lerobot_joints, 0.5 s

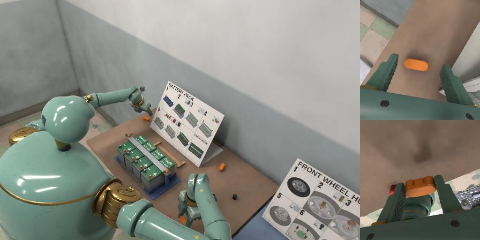R joints 68 90 -71 135 -117 99 44, 301 -345 838, -22 14 -97, -52 -85 0, 45. L joints 95 20 -89 46 -129 71 16, 766 227 845, 45 4 -89, 8 -100 0, 66. Torso joints 228. Base. Camera -185 -624 1800, 66 42 -62, 55 -84 2
{"right_j1.pos": 68.4, "right_j2.pos": 90.3, "right_j3.pos": -70.6, "right_j4.pos": 134.6, "right_j5.pos": -116.5, "right_j6.pos": 99.4, "right_j7.pos": 43.8, "right_grip.pos": 41, "left_j1.pos": 95.4, "left_j2.pos": 19.9, "left_j3.pos": -89.5, "left_j4.pos": 46.1, "left_j5.pos": -129.2, "left_j6.pos": 71.4, "left_j7.pos": 16.3, "left_grip.pos": 60, "t1.pos": 227.8, "forward.pos": 0.0, "left.pos": 0.0, "turn_left.pos": 0.0}

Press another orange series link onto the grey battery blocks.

{"right_j1.pos": 76.4, "right_j2.pos": 80.7, "right_j3.pos": -62.3, "right_j4.pos": 137.0, "right_j5.pos": -116.3, "right_j6.pos": 117.7, "right_j7.pos": 44.3, "right_grip.pos": 32, "left_j1.pos": 95.3, "left_j2.pos": 19.7, "left_j3.pos": -89.4, "left_j4.pos": 45.8, "left_j5.pos": -129.1, "left_j6.pos": 71.4, "left_j7.pos": 16.1, "left_grip.pos": 60, "t1.pos": 227.8, "forward.pos": 0.2, "left.pos": 0.0, "turn_left.pos": 0.0}
